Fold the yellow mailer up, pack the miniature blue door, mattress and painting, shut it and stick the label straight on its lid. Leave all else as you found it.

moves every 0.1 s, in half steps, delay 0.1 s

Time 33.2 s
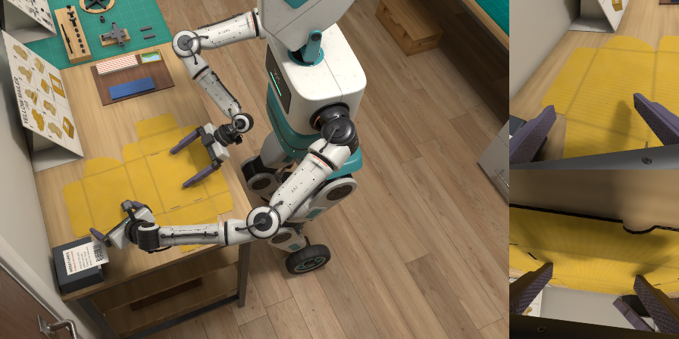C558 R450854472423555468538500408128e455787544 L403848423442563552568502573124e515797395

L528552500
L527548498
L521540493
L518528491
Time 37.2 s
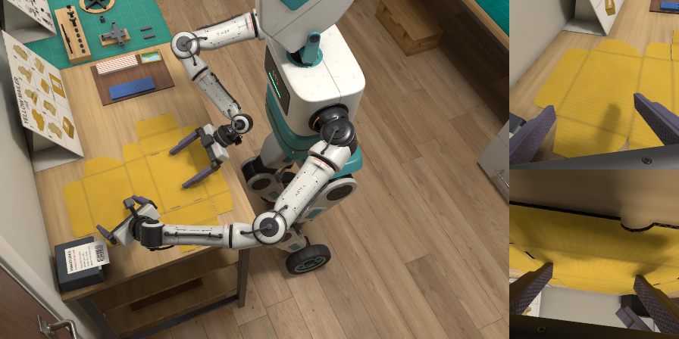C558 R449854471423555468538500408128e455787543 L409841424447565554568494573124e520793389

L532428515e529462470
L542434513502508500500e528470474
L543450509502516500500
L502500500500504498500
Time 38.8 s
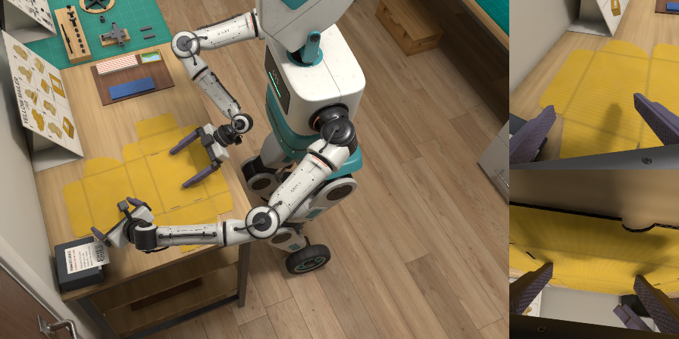C558 R449854471423555468538500408128e455787544 L404845423446564555568494574124e515794394

R488456524507498481500e482444552 L546478505482512509500e543478456
R472426546509500471460e475412593 L554488494463526516480
R457444576510500465460 L556498489456532519500
R445474601510498463460e505442659 L557500487457534517491
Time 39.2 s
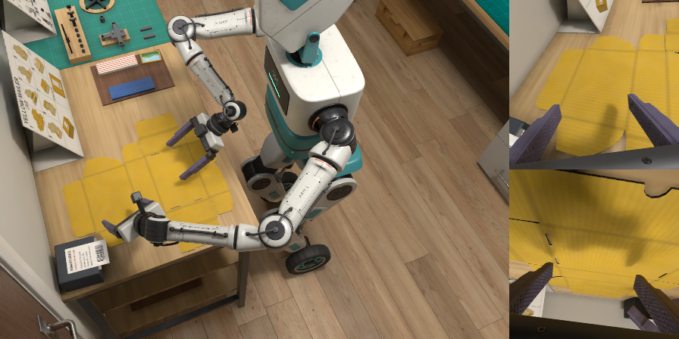C558 R447846477431566470539499408128e452776555 L414841424447568550574509567104e525791385

R440488610510498465460e523452660 L555500487455536515500
R440490610509498467480e536464640 L555498487455538515490
R438492609510500465500e544472618 L557500485456538511500
R440498606509500467500 L555498485458538511490
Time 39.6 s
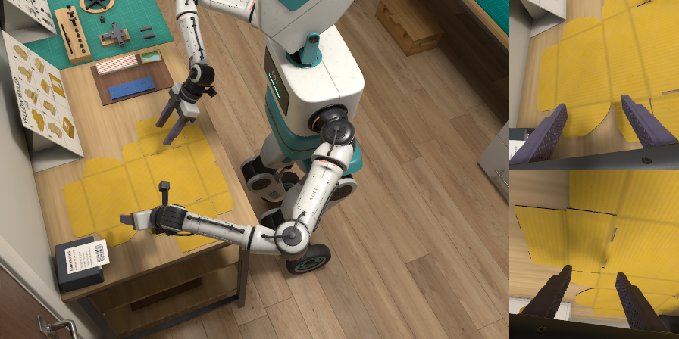C558 R434841500452584475539496408070e456766589 L426841421449577539585538537085e534786379

R454534586508500473500 L555502487458540509500
R468562560507500481500 L553500484458540507495
R485550532506500491500 L555502485459540504500
L555500487459542504500
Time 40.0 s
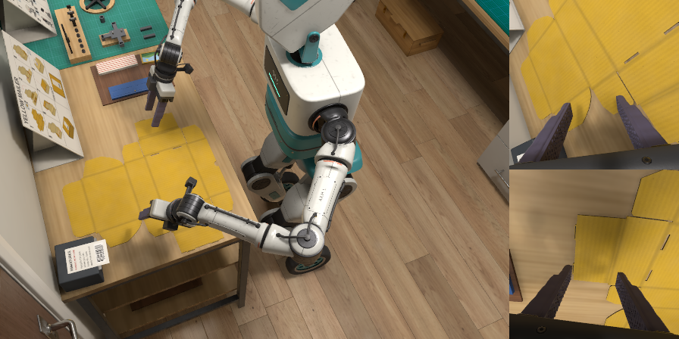C558 R423847519470593480538492408070e462767603 L438840417452584526586551495070e542782375

L555498487459544502500
L555500485460544500500
R500502500 L555502485460544498500
L555500487462544496500e521478493
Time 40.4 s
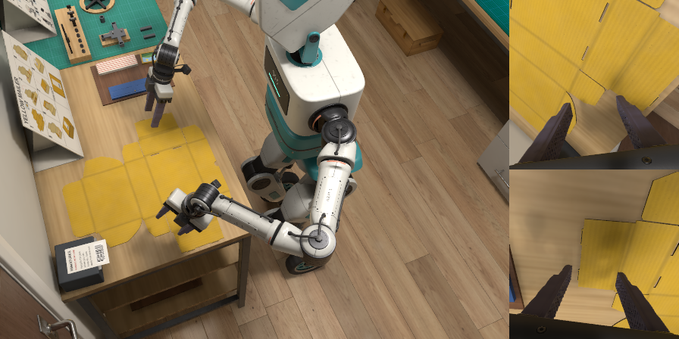C558 R423849520471594481538493408070e462767603 L451840414457589514576544452070e548779373

L555500487462544494500e519482495
L553504486462544494500e517490497
L551514488465544492500
L544526489469538491500
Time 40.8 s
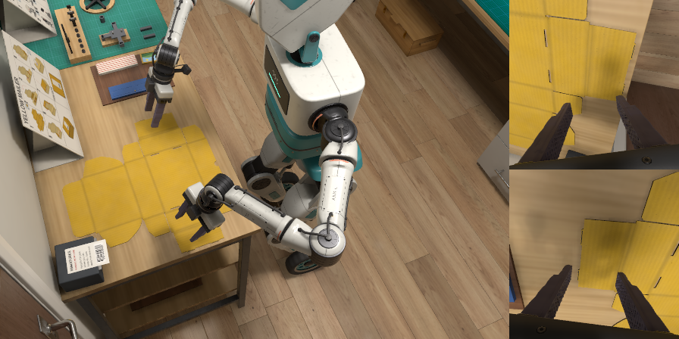C558 R423850520471594481538493408070e462767603 L463840411462593500554522419070e553776372

L526542492483522493500
L509550497
L502532500
L500510500500500500500
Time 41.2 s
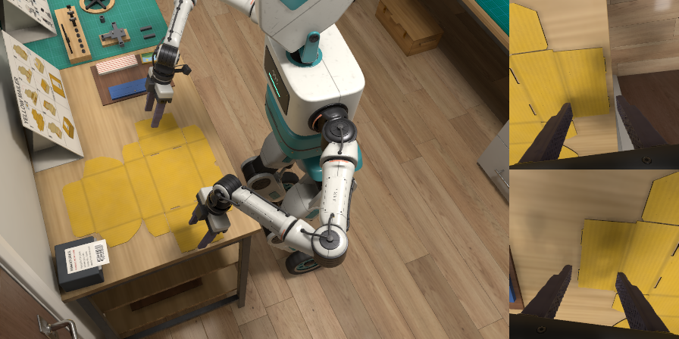C558 R423850520471594481538493408070e462767603 L469848409466594493539508408070e554777372

hold
L500500500
R500502500 L500502500
R500512500 L500512500
R498524500 L502524500
